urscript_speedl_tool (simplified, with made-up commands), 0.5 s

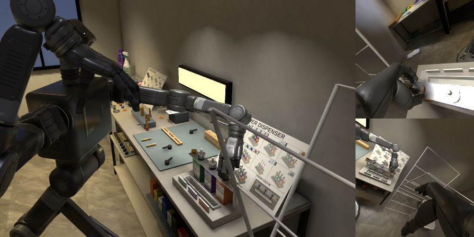R -158 188 549, 0 100 0, 97 0 24, 96, tips 15 -12 123, 21 106 124, 4 106 125, -13 107 122, -28 104 102. L 169 568 857, 0 100 0, 46 0 89, 38, tips 16 -20 124, 24 -72 125, 6 -73 125, -10 -43 56, -22 -42 51. Base. Camera 736, -1 37 93, 100 2 0

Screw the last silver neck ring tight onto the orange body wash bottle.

right: speedl(in_tool([0.001, 0.000, 0.000, 0.00, 0.00, 0.00]), a=5)
right: rq_move(0)
right: set_thumb([0.000, 0.000, 0.000])
right: set_index([0.000, 0.000, 0.000])
right: set_middle([0.000, 0.000, 0.000])
right: set_ring([0.000, 0.000, 0.000])
right: set_little([0.000, 0.000, 0.000])
left: speedl(in_tool([-0.001, 0.001, 0.001, -0.01, 0.00, -1.01]), a=5)
left: rq_move(148)
left: set_thumb([0.000, -0.001, 0.002])
left: set_index([0.000, -0.001, 0.002])
left: set_middle([0.000, 0.000, 0.000])
left: set_ring([0.001, 0.002, 0.011])
left: set_little([0.000, 0.003, 0.011])
set_base([0.000, 0.000, 0.000])
